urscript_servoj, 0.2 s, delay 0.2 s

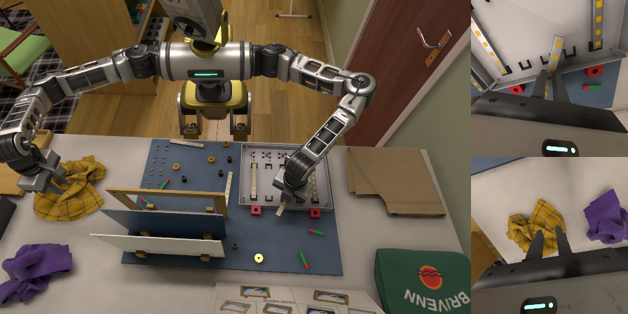R joints 93 65 -75 83 -91 108 -69, 459 -420 991, 0 1 -100, 100 -6 0, 24. L joints 106 54 -114 101 -83 77 12, 452 267 876, 1 0 -100, 54 84 0, 14. Torso joints 346. Base. Camera 807 95 1726, -52 0 -86, 0 100 0
servoj([1.6221, 1.1382, -1.3070, 1.4404, -1.5832, 1.8816, -1.2044]) # right
rq_move(198) # right
servoj([1.8468, 0.9374, -1.9850, 1.7660, -1.4502, 1.3478, 0.2160]) # left
rq_move(222) # left
set_torso([0.346])
set_base([0.000, 0.000, 0.0000])

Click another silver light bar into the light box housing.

servoj([1.6224, 1.1380, -1.3070, 1.4396, -1.5839, 1.8817, -1.2050]) # right
servoj([1.8893, 1.2455, -2.0321, 2.0351, -1.5580, 1.3830, 0.6894]) # left
rq_move(254) # left
set_base([0.000, 0.000, -0.0001])
